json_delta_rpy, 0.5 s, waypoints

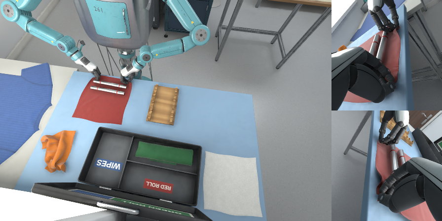R 299 -98 863, 3 6 -100, 44 90 7, 0, tips 16 42 121, 21 56 124, 4 59 124. L 302 102 862, 4 -6 -100, -50 87 -7, 0, tips 17 -44 120, 21 -57 123, 4 -57 122. Base. Camera 894 385 1683, -46 -4 -89, -14 99 3

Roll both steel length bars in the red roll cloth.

{"right": {"position": {"x": 1.6, "y": 2.5, "z": -1.3}, "grip": 0.09, "thumb": {"thumb_x": -0.4, "thumb_y": -6.5, "thumb_z": 2.7}, "index": {"index_x": 0.0, "index_y": 1.2, "index_z": 0.8}, "middle": {"middle_x": 0.0, "middle_y": -0.4, "middle_z": 0.8}}, "left": {"position": {"x": 2.4, "y": -3.6, "z": -1.3}, "thumb": {"thumb_x": -0.1, "thumb_y": -5.1, "thumb_z": -0.8}, "index": {"index_x": -1.1, "index_y": 7.1, "index_z": -1.7}, "middle": {"middle_x": 0.0, "middle_y": 2.1, "middle_z": 0.8}}, "base": {"forward": 0.1, "left": 0.2, "turn_left": 0.0}}
